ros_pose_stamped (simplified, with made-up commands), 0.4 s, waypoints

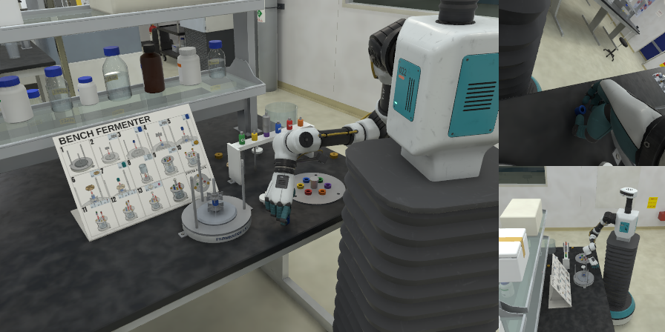R 260 -222 6, 0 0 -100, 41 91 0, 14, tips 17 27 106, 17 67 108, 6 44 71, -10 41 61, -21 39 57. Base. Camera 495 752 710, -12 -88 -46, -99 16 -4
pose: {position: {x: 0.2599, y: -0.2224, z: 0.0057}, orientation: {x: 0.212, y: 0.977, z: 0.000, w: 0.000}}
gripper: {position: 0.0139}
thumb: {thumb_x: 0.0172, thumb_y: 0.0267, thumb_z: 0.1063}
index: {index_x: 0.0174, index_y: 0.0673, index_z: 0.1077}
middle: {middle_x: 0.0062, middle_y: 0.0438, middle_z: 0.0715}
ring: {ring_x: -0.0099, ring_y: 0.0413, ring_z: 0.0609}
little: {little_x: -0.0213, little_y: 0.0392, little_z: 0.0570}
base: {forward: 0.0000, left: 0.0000, turn_left: 0.000}

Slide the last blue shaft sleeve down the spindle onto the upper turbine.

pose: {position: {x: 0.2614, y: -0.2251, z: 0.0484}, orientation: {x: 0.289, y: 0.956, z: 0.026, w: -0.048}}
gripper: {position: 0.0136}
thumb: {thumb_x: 0.0172, thumb_y: 0.0268, thumb_z: 0.1061}
index: {index_x: 0.0170, index_y: 0.0676, index_z: 0.1077}
middle: {middle_x: 0.0060, middle_y: 0.0436, middle_z: 0.0744}
ring: {ring_x: -0.0099, ring_y: 0.0411, ring_z: 0.0650}
little: {little_x: -0.0214, little_y: 0.0393, little_z: 0.0589}
base: {forward: -0.0001, left: 0.0001, turn_left: 0.000}
